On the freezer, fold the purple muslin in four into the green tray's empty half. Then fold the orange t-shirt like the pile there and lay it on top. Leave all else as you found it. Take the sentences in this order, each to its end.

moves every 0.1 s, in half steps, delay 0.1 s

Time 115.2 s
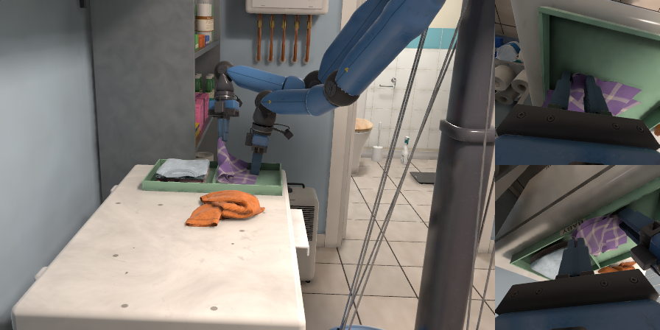C517 R481603658499594466594489468003e557554652 L508625640486599501496500400026e563545577

hold
hold
L499502502
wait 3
L501500498499500502490
L502500494
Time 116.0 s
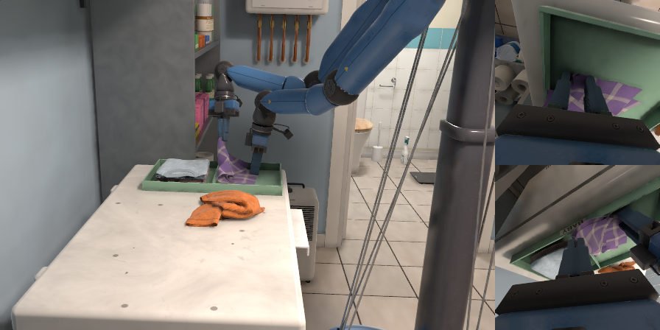C517 R481603658499594466594489468003e557554652 L508625640486599500496500400026e562545578

L501502493
L501500493500500500490
L501500493500500500492
L500502494
L501502496
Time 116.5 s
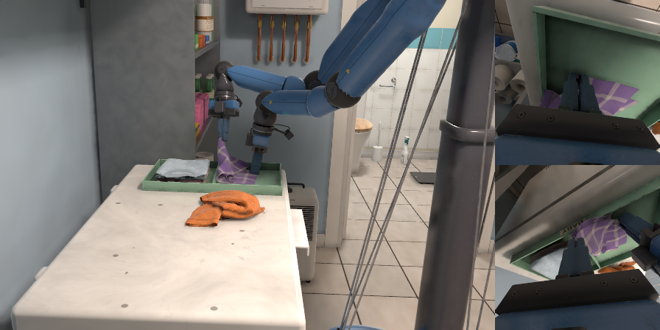C517 R481603658499594466594489468003e557554652 L508624638485599500496500400007e563546576

L501502496
L501502496
hold
hold
L500502500498500499495
